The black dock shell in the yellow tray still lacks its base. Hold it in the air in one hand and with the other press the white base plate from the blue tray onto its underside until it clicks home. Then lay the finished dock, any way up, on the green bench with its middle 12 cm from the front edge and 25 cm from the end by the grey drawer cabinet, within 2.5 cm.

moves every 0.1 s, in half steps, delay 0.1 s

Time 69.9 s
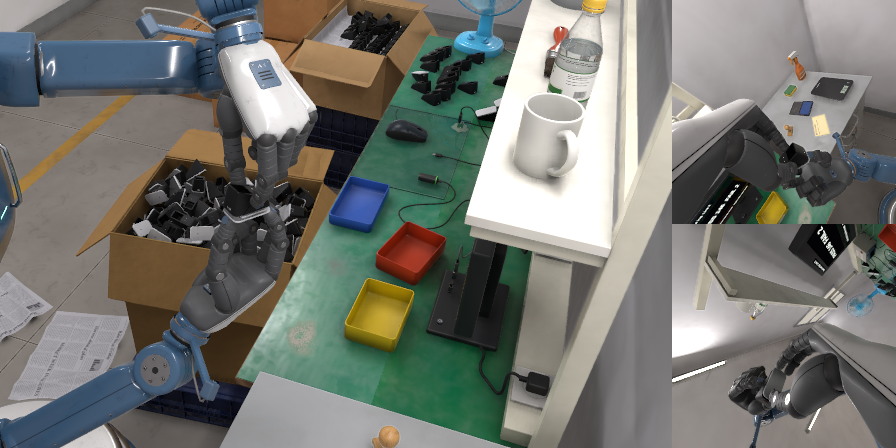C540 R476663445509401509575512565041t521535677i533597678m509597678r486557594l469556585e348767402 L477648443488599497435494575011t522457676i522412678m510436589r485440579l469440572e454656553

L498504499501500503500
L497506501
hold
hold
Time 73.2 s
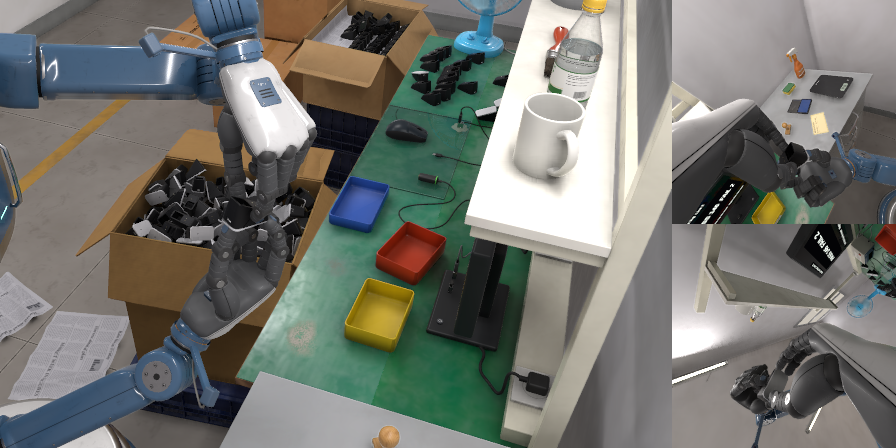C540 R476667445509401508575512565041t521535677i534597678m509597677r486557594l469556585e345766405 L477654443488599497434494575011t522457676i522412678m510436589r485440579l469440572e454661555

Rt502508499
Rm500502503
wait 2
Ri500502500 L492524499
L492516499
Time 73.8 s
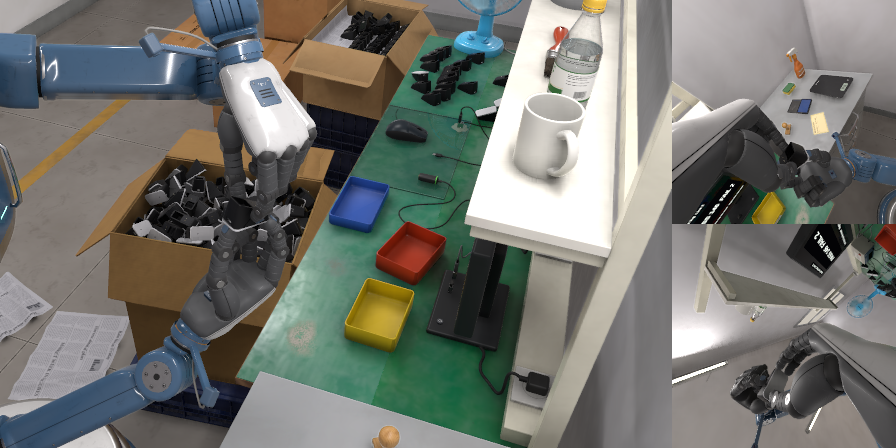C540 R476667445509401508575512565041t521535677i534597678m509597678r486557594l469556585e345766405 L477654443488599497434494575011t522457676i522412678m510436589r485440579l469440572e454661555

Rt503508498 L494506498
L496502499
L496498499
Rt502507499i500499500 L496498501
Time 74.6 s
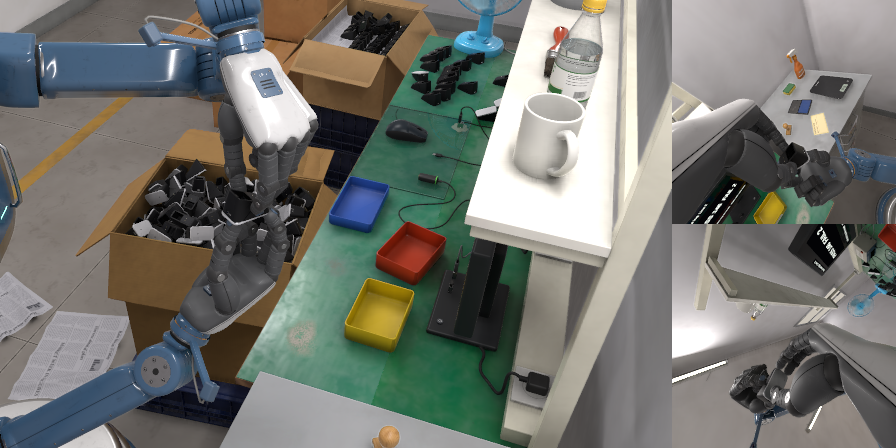C540 R476664445508401508575512565034t523543675i534598678m509598679r486557594l469556585e347766403 L477651443487599497435493575011t522457676i522412678m510436589r485440579l469440572e454658553

Rt499496501m500500499
Rt499495501
Rt499494501
Rt499494501m499501500 L497502501
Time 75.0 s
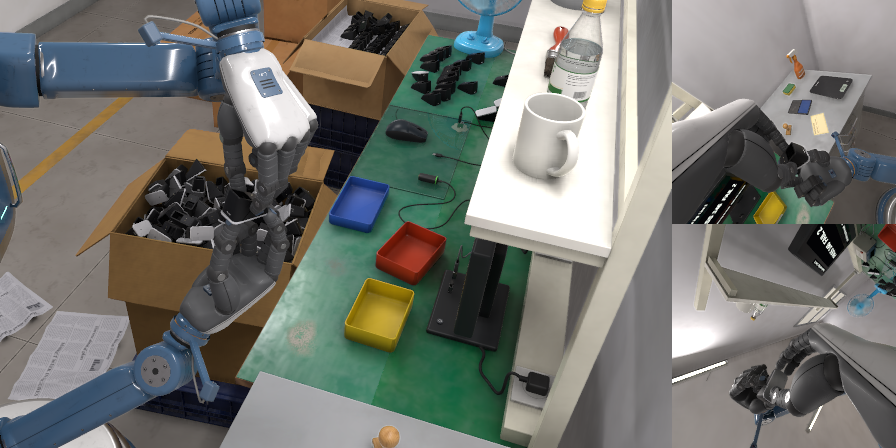C540 R476664445509401508575512565035t523541676i534597678m510597678r486557594l469556585e347766403 L477651443487599497435493575011t522457676i522412678m510436589r485440579l469440572e454658553

Rt499493501 L497498501
Rt499494501 L499496502
Rt499495501m500499500
L499498502
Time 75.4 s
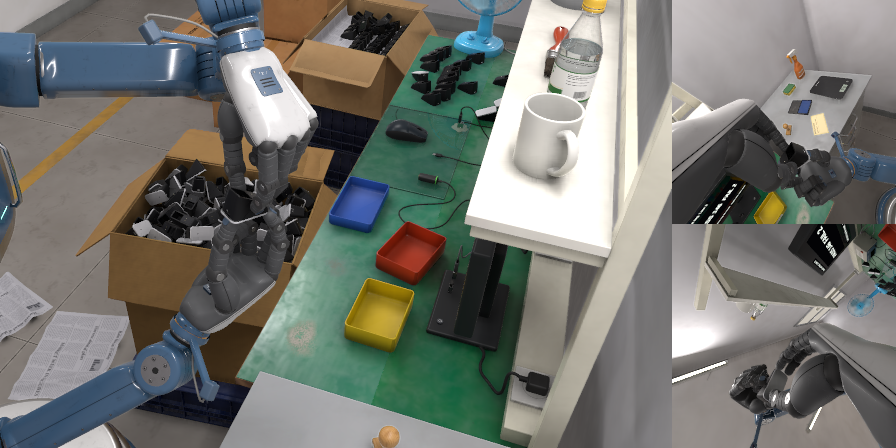C540 R476663445509401508575512565041t522536677i534597678m509598678r486557594l469556585e348766403 L477650443487599497435493575011t522457676i522413678m510436589r485440579l469440572e454658553

L499498502
hold
Rt500501500
hold
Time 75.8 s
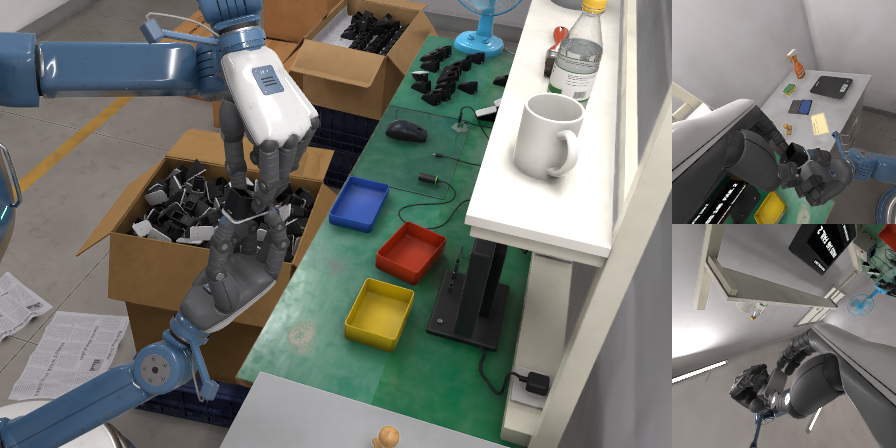C540 R476663445509401509575512565044t521532677i534598678m509598678r486557594l469556585e348766402 L478650444487599498435493575011t522457676i522412678m510436589r485440579l469440572e454658553

Rt500502499 Lt501476493
Rt500503499i499498500
L497500501
Rt500503499 L497504501
Rt500503499i500498499 L498510499
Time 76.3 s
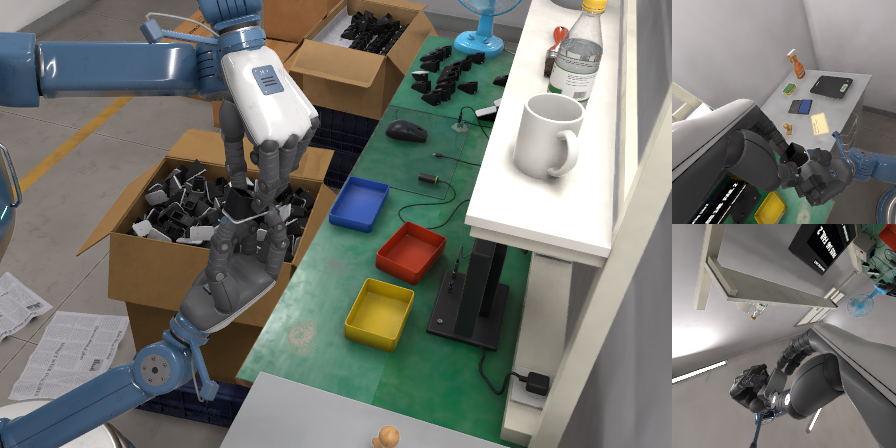C540 R476663445509401509575512565043t521534677i533598679m509598678r486557594l469556585e348766402 L478650444487599498435493575011t522457676i522413678m510436589r485440579l469440572e454658553

L496514499
Rt500504500i500497499m500498500 L496518501
R497492501t501504500 L496518501
Rt501507499i500496499m500497499r500500497l501500498 L496520501
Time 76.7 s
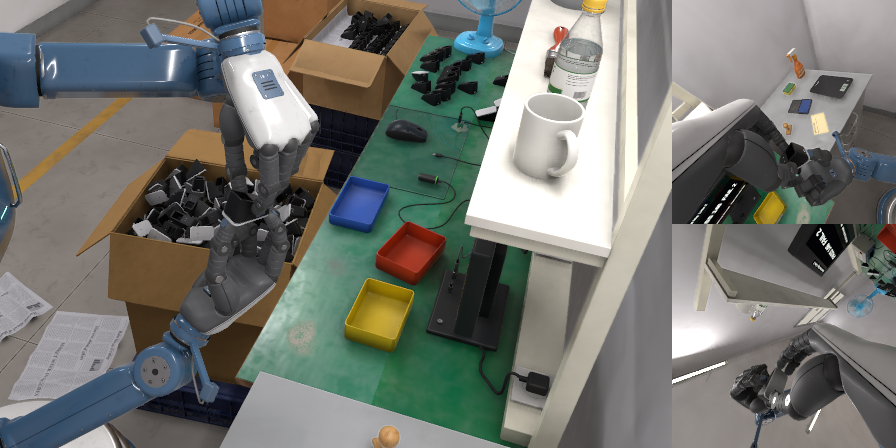C540 R477664445509401509575512565043t520533677i534598678m509598678r486557594l469556585e347766403 L478652444487599497435493575011t522457676i522413678m510436589r485440579l469440572e454659554

Rr500500496l501500496 L494520500
Rr500500496 L494522500
Ri499497500r500500496l500501497 L496522501
Rr500501497l500501497 L496522499
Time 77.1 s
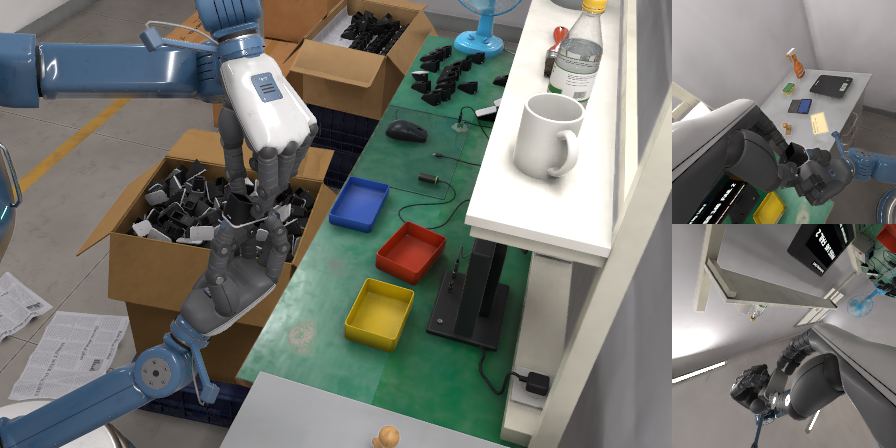C540 R477665445509401509575512565043t520533677i534597677m509598677r486557590l470556581e347766403 L477653444487599497435494575011t522457676i522412678m510436589r485440579l469440572e454660554

Rr500501497 L496522499
hold
hold
L497508501
L497496501
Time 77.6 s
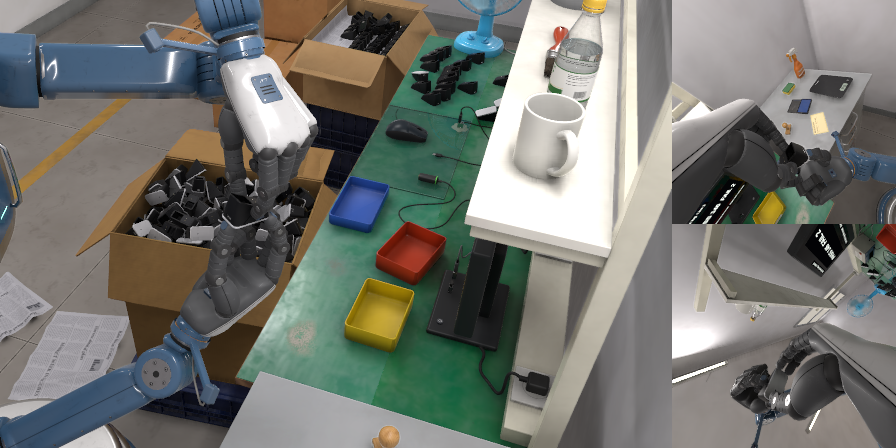C540 R477665445509401508575512565043t520533676i534598678m509598677r486558587l470557578e347766403 L477653444487599497435494575011t522457676i522413678m510436589r485440579l469440572e454660554

L500482500
L502474501
L502470501
Rt500497501i500499500m500500501r500499507l501499506 L501470503
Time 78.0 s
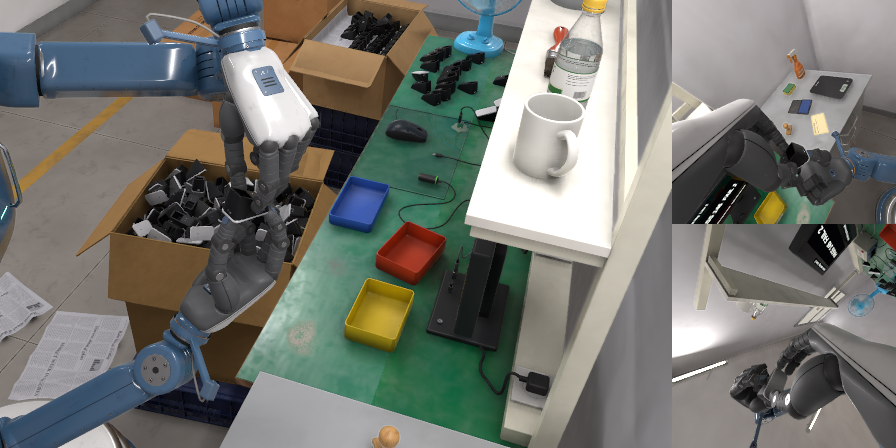C540 R476663445508401508575512565038t521538676i533597678m509597678r486558587l470557578e348766403 L478649444487599498435493575012t522458676i522413678m510436589r485440579l469440572e454657553

Rt500496501i501502500m500501501 L499480502
L498490499
Ri500501500l500500502
hold
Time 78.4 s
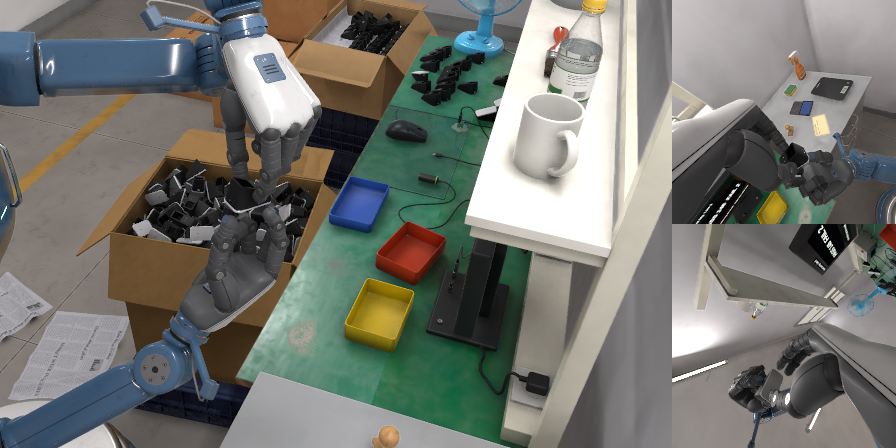C540 R476663445508401509575512565040t521536676i534597678m509597678r486557593l470556584e348766402 L478646444487599498435493575011t522457676i522412678m510436589r485440579l469440572e455655552

R497498501
L500494506
L505488517e496484518
R498498499e506500502 L512478532e491464542
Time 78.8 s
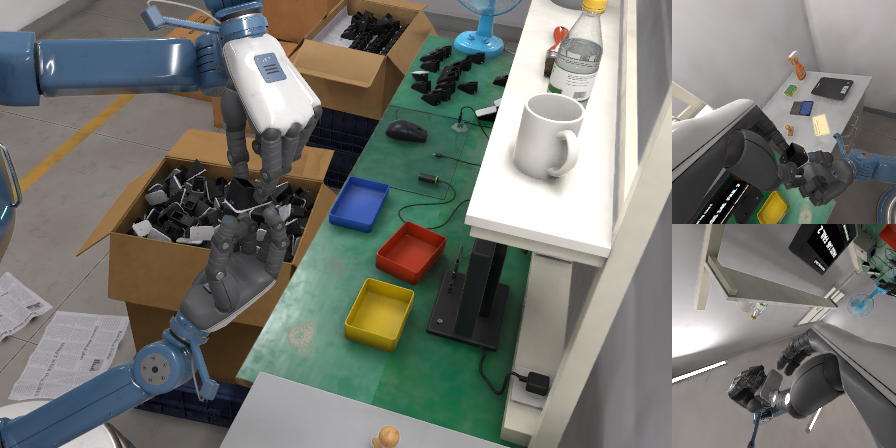C540 R476663445509401509575512565040t521536676i533597678m509597678r486557594l470556585e348766402 L479645444487599498435493575011t522457676i522412678m510436589r485440579l469440572e455655552

Re509506499 L520468545e489462547
L529478566498504495500
L537490579497510486500
L535524581497516478500
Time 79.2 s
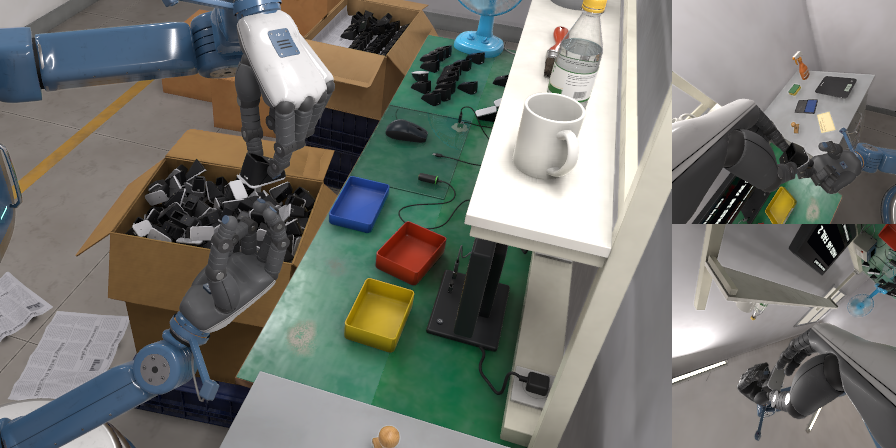C540 R476663445509401509575512565040t521536676i533597678m509597678r486557594l470556585e348767402 L484641454490599498436495577011t522457676i522412678m510436589r485440579l469440572e452649561

L527552572498520471500
L521570561496522469500
L519576558496524469500
L521578559496524469500
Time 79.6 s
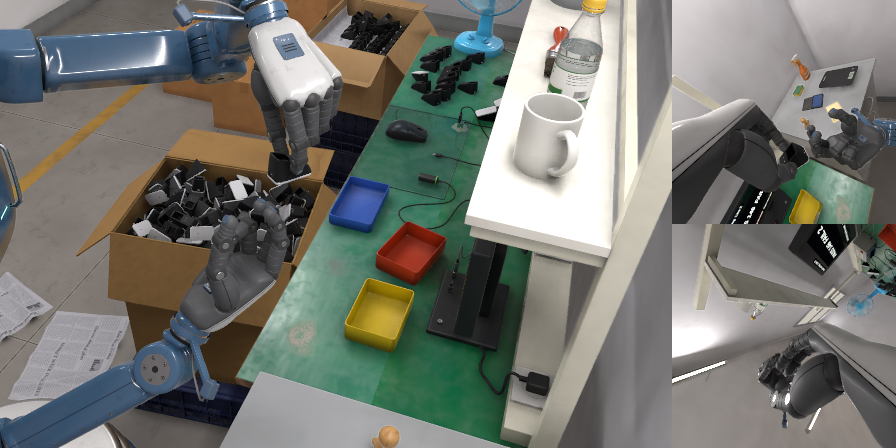C540 R476663445509401509575512565040t521536676i533597678m509597678r486557594l470556585e348767402 L491652468509599495448509585011t522457676i522412678m510436589r485440579l469440572e446661576

L523584559498524471500
L523590559498524476500
L525594560500524481500
L526598556500522489500e444576537
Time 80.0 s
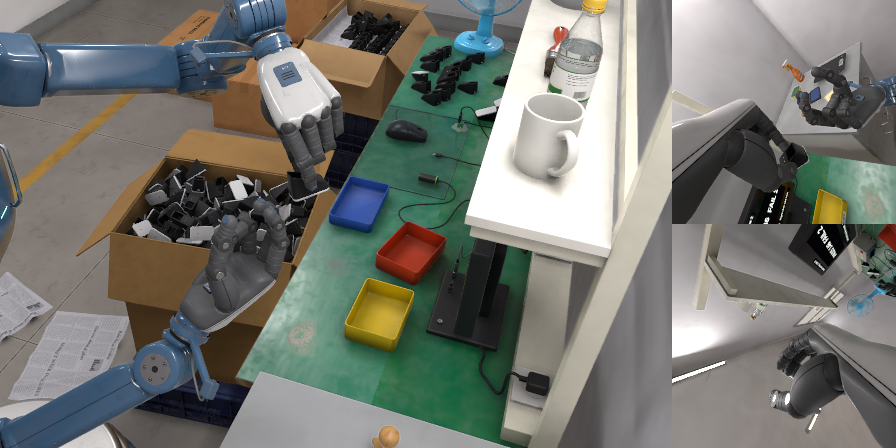C540 R476663445509401509575512565040t521536676i533597678m509597678r486557594l470556585e348767402 L497669480527596491466519592011t522457676i522412678m510436589r485440579l469440572e434678591

L526598552501522496500e451570525
L525602547504520501500
L525602543506520506500
L525602543509518512500
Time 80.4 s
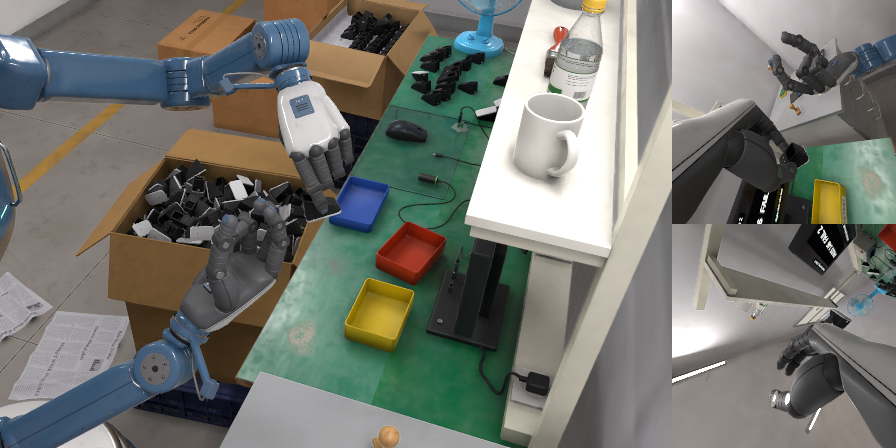C540 R476663445509401509575512565040t521536676i533597678m509597678r486557594l470556585e348766402 L503690491528595487481518597011t522457676i522412678m510436589r485440579l469440572e423692598

L526600541508518513500
L524600540510518514500
L524602539510518514500
L524602539509518512500
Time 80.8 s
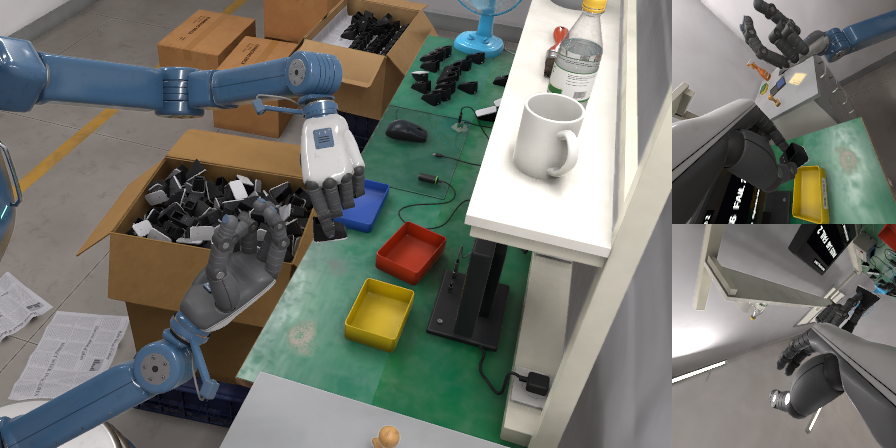C540 R477663445509401509575512565040t521536676i533597678m509597678r486557594l470556585e348766403 L507711500517598489493512599011t522457676i522412678m510436589r485440579l469440572e420697598

L524602539509516512500
L521602535509514512500
L519604530509514512500
L513610522506510506500
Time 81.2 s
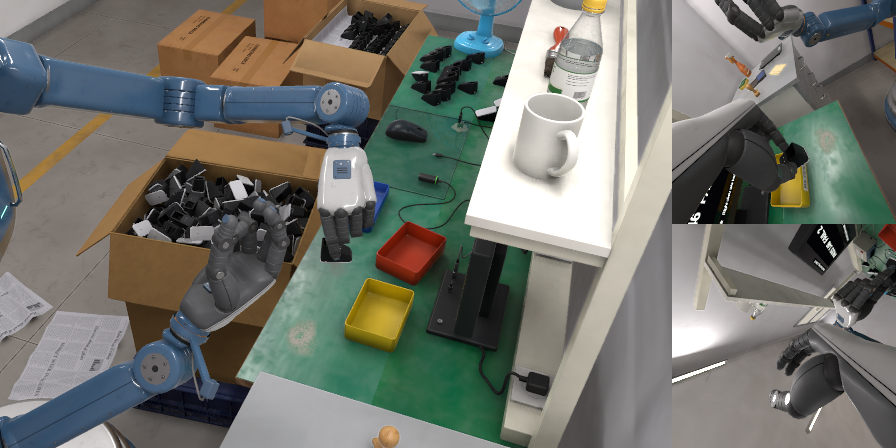C540 R476663445509401509575512565040t521536676i533597678m509597678r486557594l470556585e348766403 L512733508507599493504507600011t522457676i522412678m510436589r485440579l469440572e421701594

L508612513505506504500
L501602504
L500586500e492526487
L498568499e493520491
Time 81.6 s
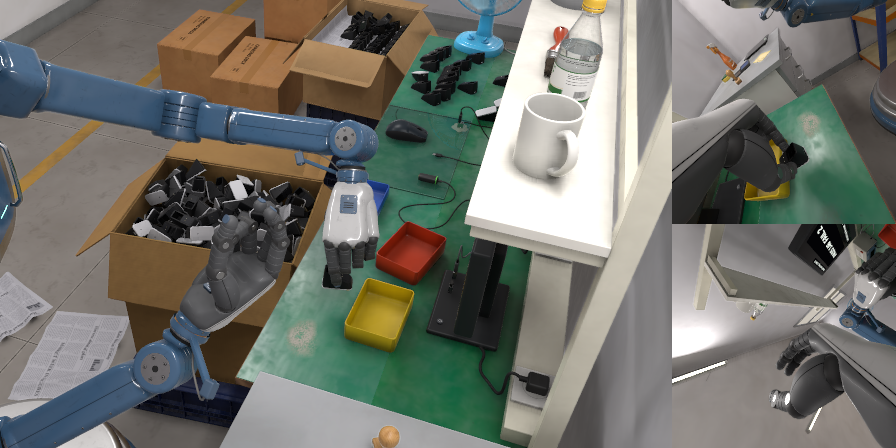C540 R477663445509401509575512565040t521536676i533597678m509597678r486557594l470556585e348766403 L513755511503600494508505600011t522457676i522412678m510436589r485440579l469440572e420707590

L499550497
L499532497
L497518497
L498508499
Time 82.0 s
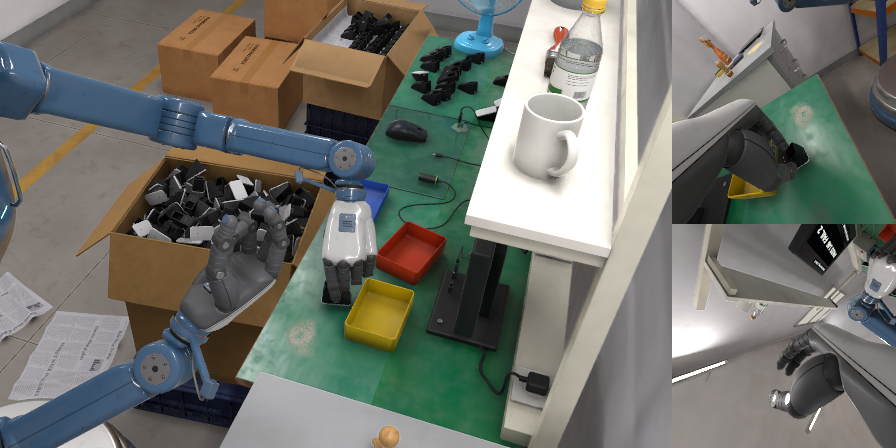C540 R476663445509401509575512565040t521536676i533597678m509597678r486557594l470556585e348766402 L514765511504600495508505600011t522457676i522412678m510436589r485440579l469440572e419711588

hold
Lt503476493r500499500
hold
hold
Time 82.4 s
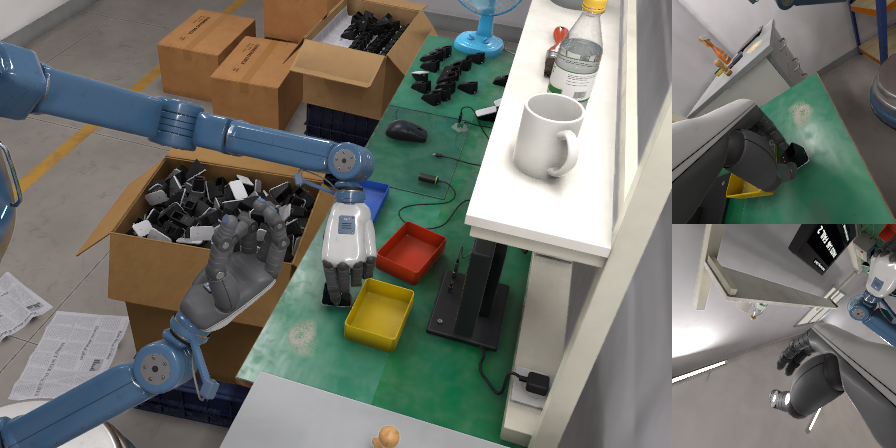C540 R476663445509401509575512565040t521536676i533597678m509597678r486557594l470556585e348766403 L513766511504600495508505600011t522457676i522412678m510436589r485439580l469440572e418711588

hold
L497500497
L497504497
L499504497
L498502499
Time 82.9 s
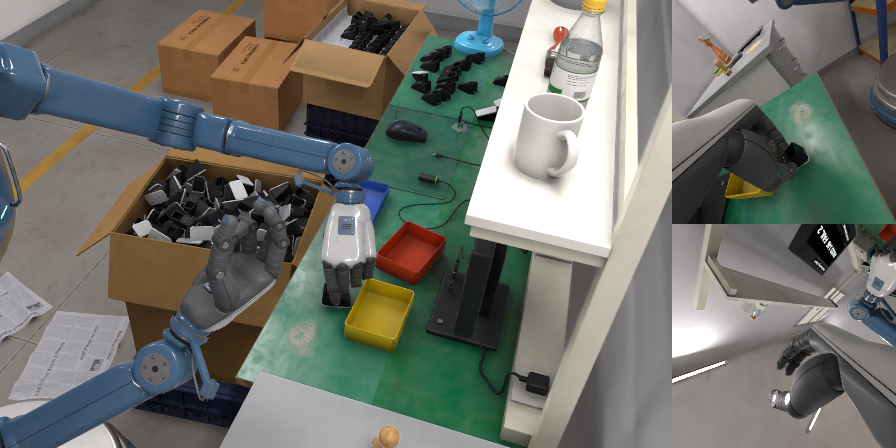C540 R476663445509401509575512565040t521536676i533597678m509597678r486557594l470556585e348766403 L513766511504600495508505600011t522457676i522412678m510436589r486439580l469440572e418712588

hold
hold
Rt500497500i500503500m500503500 L498500499t501485496i502516495
Rt500494500i500506500m500506500 L497498501t500496499i500504499
Rt500491500i500509500m500509500 Lt500501500i500499500
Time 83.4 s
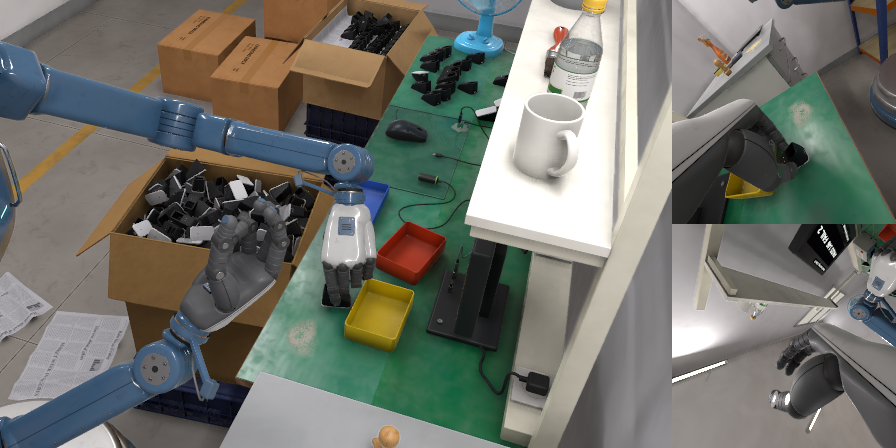C540 R476663445509401509575512565043t521535676i533598678m509598678r486557594l470556585e348766403 L513766511504600495508505600012t522457676i522412678m510436589r486439580l469440572e418712588

Rt500489500i500510500m500511500
Rt500489500i500511500m500511500 Lt500501500
Rt500489500i500511500m500511500 Lt500501500i500500499
Rt500489500i500511500m500511500 L499490497t500504500i500497500
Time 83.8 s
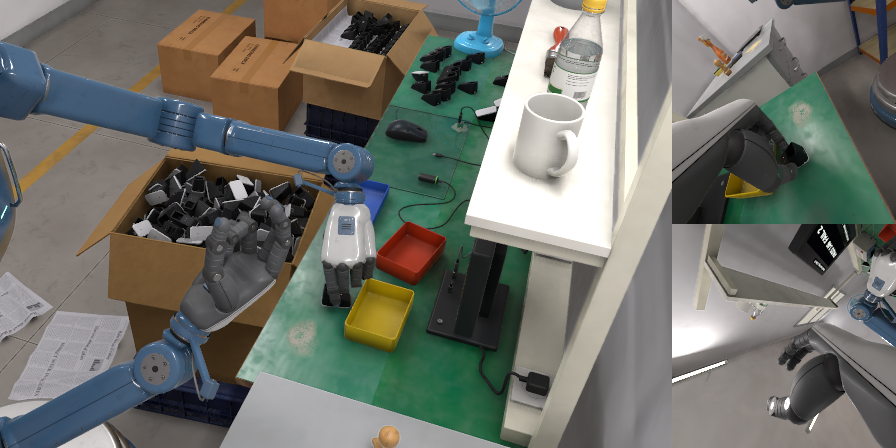C540 R476663445509401509575512565068t521522677i533611678m509612678r486557594l470556585e348766403 L513766511504600495508505600014t522459676i522410679m510436589r486439580l469440572e418712588

Rt500488500i500511500m500511500 L499480497t500508500i499491499m500501506r500503504l501503503
Rt500489500i500510500m500510500 L499464497t500512500i500488500r501504505l500502504
Ri500507500 L496450499t500512500i500488499m499502511r500502509l501503508
L494426498499500497500t500511500i500490500m499501510r500501506l501501505
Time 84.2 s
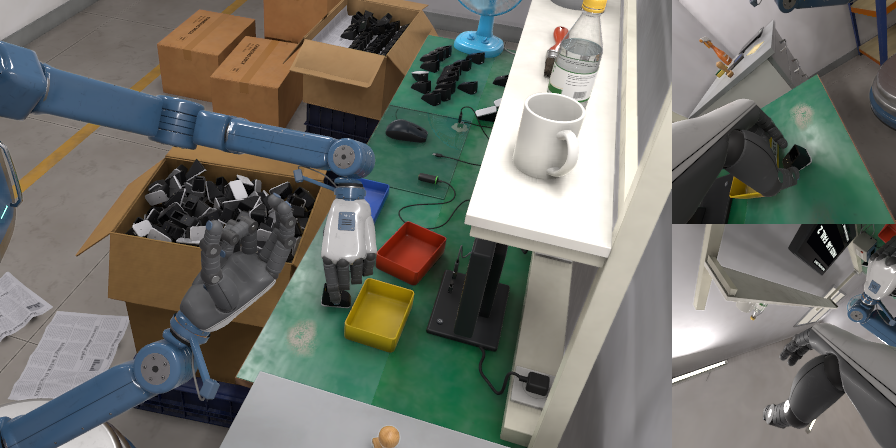C540 R477663445509401509575512565096t521508677i534625678m509625678r486557594l470556585e348766403 L513762511504600495508505600029t522469676i522400678m510437595r486442584l469443576e419711589

L489410500498500493500t500510500i500490500
L474408501500500483500t500511500i500490500m500500505r500500503l500500502
Rm500501500 L456420503499500474500t500511500i500489500r500500503l500500502
L447430504497500467500t500511500i500489500r500500503l500500502
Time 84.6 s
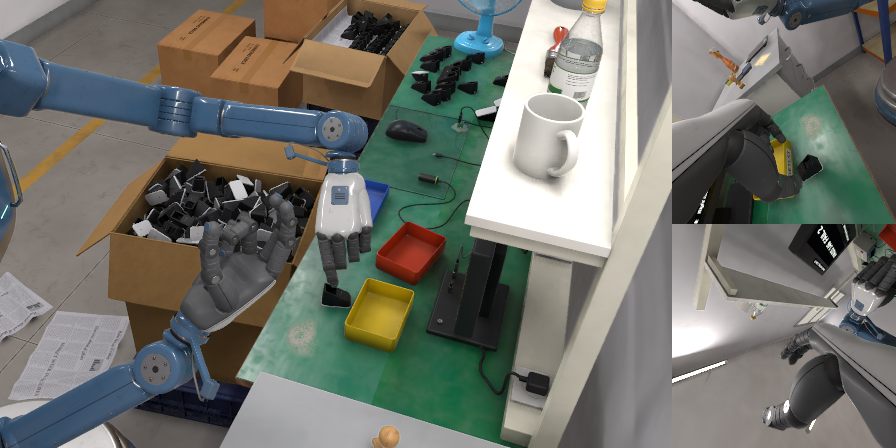C540 R477663445509401509575512565099t521506677i534627678m509626678r486557594l470556585e348766403 L511746511513599495508504600048t521482676i522387678m509438604r486443590l469444581e417707594

L445436504495500466500r500500503l501500502
L448440502495500466500t500503500l501500502e438494559
L448442502496502469500t500499500
L456450503498502471500t500499500l500501501
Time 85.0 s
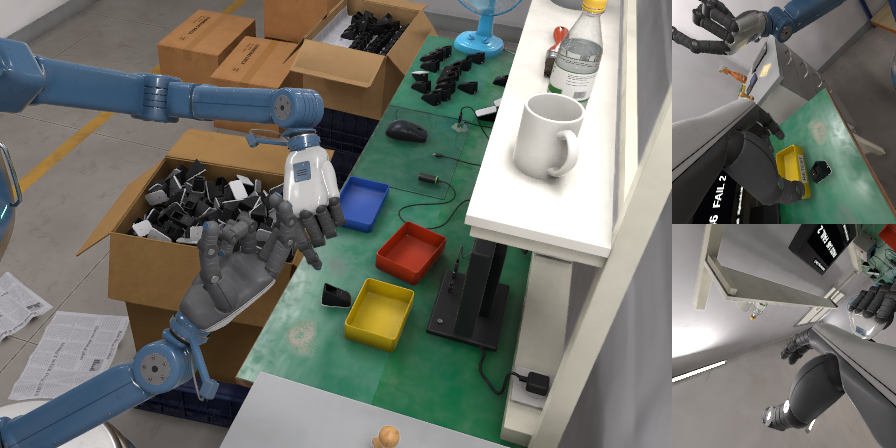C540 R476663445509401509575512565100t521506677i534627678m509627678r486557594l470556585e348766402 L502732512536593493509505600060t521490676i522378678m509439605r486443593l470444583e404706607

L464460500497502478500
L475472499497500484500
L484482498497500490500
L492490499
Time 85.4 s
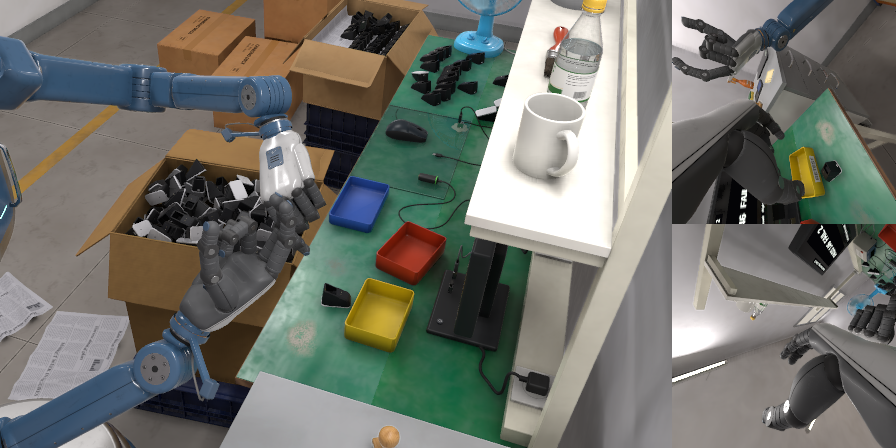C540 R476663445509401509575512565100t521506677i534627678m509627678r486557594l470556585e348767402 L496725513549586491510505599060t521489676i522378678m509439605r486443594l469445584e395704615

hold
hold
hold
hold
L497498497
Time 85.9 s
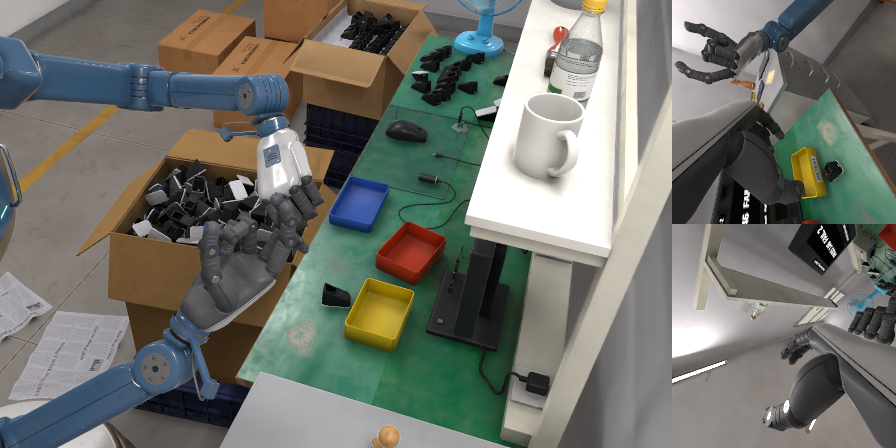C540 R476663445509401509575512565100t521506677i534627678m509627678r486557594l470556585e348767402 L496724513550586490510505599060t521489676i522378678m509439605r486443594l469445584e394704616

R496498494
hold
hold
hold
hold
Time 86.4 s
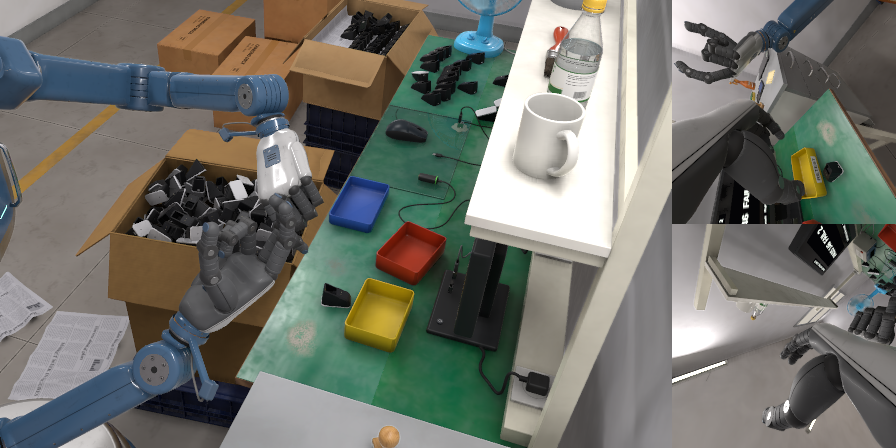C540 R476663445509401509575512565100t521506677i534627678m509627678r486557594l470556585e348767402 L496724513550586490510505599060t521489676i522378678m509439605r486443594l469445584e394704616

hold
hold
hold
hold
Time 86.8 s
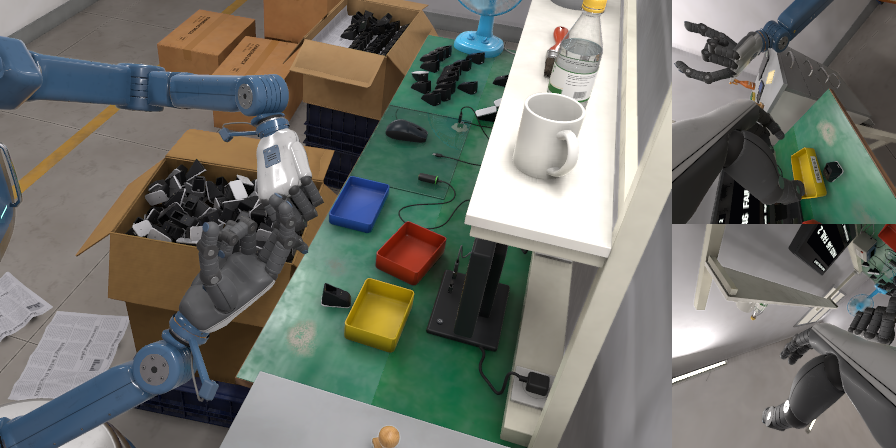C540 R476663445509401509575512565100t521506677i534627678m509627678r486557594l470556585e348767402 L496724513550586490510505599060t521489676i522378678m509439605r486443594l469445584e394704616

hold
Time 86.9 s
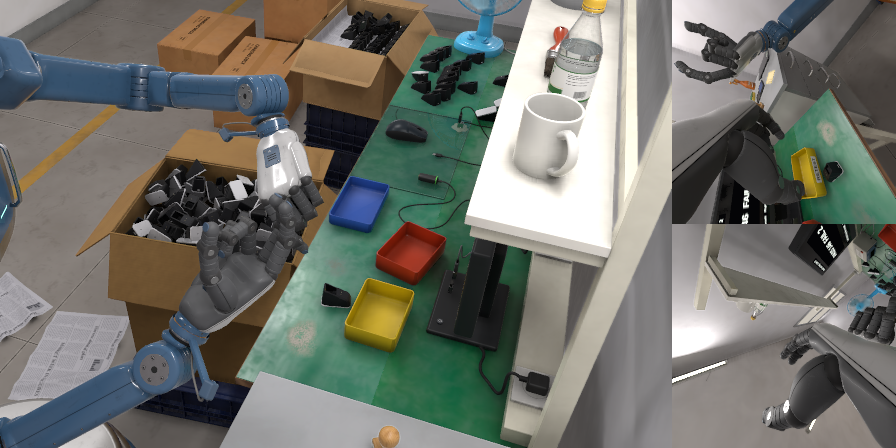C540 R476663445509401509575512565100t521506677i534627678m509627678r486557594l470556585e348767402 L496724513550586490510505599060t521489676i522378678m509439605r486443594l469445584e394704616

L499498497
done
